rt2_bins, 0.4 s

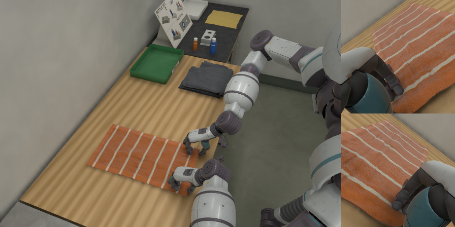R 495 -202 23, 8 0 -100, 100 -1 8, 32, tips 21 27 154, 30 78 155, 6 80 154. L 510 2 23, 7 -2 -100, -99 15 -7, 33, tips 21 -28 153, 30 -82 154, 6 -80 155. Base. Camera 398 674 1136, 17 -69 -70, -97 -24 0

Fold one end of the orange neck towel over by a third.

0 132 128 128 128 128 128 228 128 132 128 128 122 128 128 123 128 132 128 128 128 128 128 218 128 124 128 128 133 128 128 133 128 128 128 128
